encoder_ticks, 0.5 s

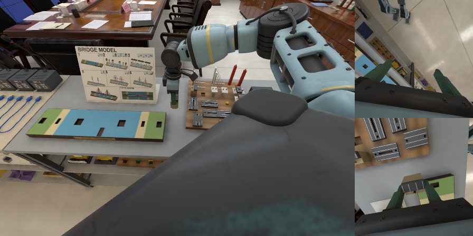R joints 121 49 -121 91 99 -70 -11, 518 -332 941, 0 -1 -100, -75 66 0, 49. L joints 127 65 -79 121 -67 110 -119, 358 304 1181, 0 0 -100, 0 100 0, 110. Torso joints 474. Base. Head -38 51. Camera 127 -46 1389, 50 -39 -78, -61 -79 0
3419,2603,672,3081,3171,1256,1926,49,3490,2782,1148,3423,1282,3295,697,110,474,0,0,2048,1617,2629

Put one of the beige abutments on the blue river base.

3365,2485,683,3112,3137,1303,2074,40,3488,2782,1147,3424,1282,3293,697,110,475,0,0,2048,1617,2629
